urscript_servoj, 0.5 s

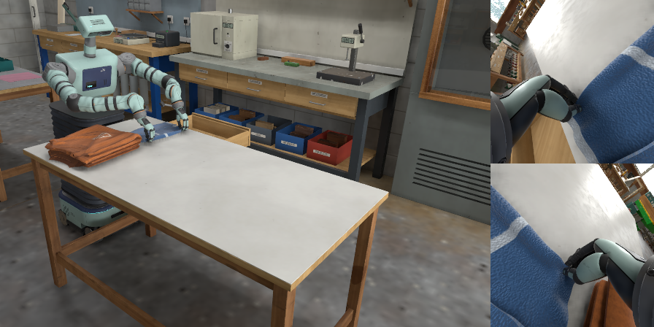R joints 79 30 -51 65 71 -89 72, 685 -97 814, -13 0 -99, 99 0 -13, 0, tips 15 36 102, 18 48 105, 4 45 104. L joints 78 35 -51 68 73 -88 70, 683 131 814, -13 0 -99, -99 1 13, 0, tips 14 -34 102, 17 -48 104, 5 -47 104. Torso joints 162. Base. Camera 2297 -1364 1575, -56 72 -40, 78 63 3
servoj([1.3829, 0.5322, -0.8857, 1.1361, 1.2432, -1.5474, 1.2608]) # right
rq_move(255) # right
set_thumb([0.015, 0.036, 0.102]) # right
set_index([0.018, 0.048, 0.105]) # right
set_middle([0.004, 0.045, 0.104]) # right
servoj([1.3539, 0.6158, -0.8857, 1.1889, 1.2767, -1.5275, 1.2214]) # left
rq_move(255) # left
set_thumb([0.014, -0.034, 0.102]) # left
set_index([0.017, -0.048, 0.104]) # left
set_middle([0.005, -0.047, 0.104]) # left
set_torso([0.162])
set_base([0.000, 0.000, 0.0000])

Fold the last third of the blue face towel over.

servoj([1.3458, 0.6026, -0.8892, 1.3364, 1.1628, -1.5718, 1.3824]) # right
set_thumb([0.018, 0.065, 0.084]) # right
set_index([0.016, 0.024, 0.092]) # right
set_middle([0.004, 0.036, 0.098]) # right
servoj([1.3167, 0.6888, -0.8846, 1.3849, 1.1849, -1.5368, 1.3385]) # left
rq_move(254) # left
set_thumb([0.018, -0.064, 0.084]) # left
set_index([0.016, -0.025, 0.092]) # left
set_middle([0.004, -0.036, 0.099]) # left
